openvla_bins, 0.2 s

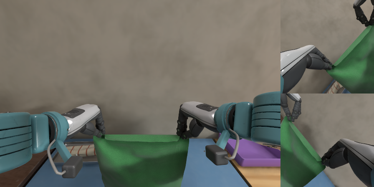R 118 108 370, -14 72 68, -30 -69 66, 0, tips 14 38 125, 22 47 125, 3 47 126. L -115 111 372, 14 65 74, -24 75 -62, 0, tips 13 -44 125, 20 -52 126, 4 -53 127. Base. Head 0 20. Camera 1313, 0 -94 -34

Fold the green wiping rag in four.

128 130 127 128 128 127 0 128 128 128 128 128 128 128 128 128 128 129 127 125 128 129 0 128 128 128 128 128 128 128 128 128 128 128 128 128 128
